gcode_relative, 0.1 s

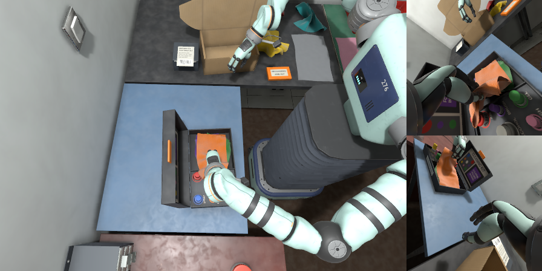R 443 -214 162, 7 5 -100, 82 57 8, 29, tips 13 19 105, 17 60 105, 4 60 105. L 551 172 121, 1 -5 -100, -20 98 -5, 0, tips 12 -28 105, 18 -40 105, 3 -39 106. Base. Camera 601 379 870, -2 -39 -92, -100 1 2

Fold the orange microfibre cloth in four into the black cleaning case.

T2 G91 G1 X-0.1 Y-6.9 Z-0.5 A2.0 B0.5 C-0.4 S0.0
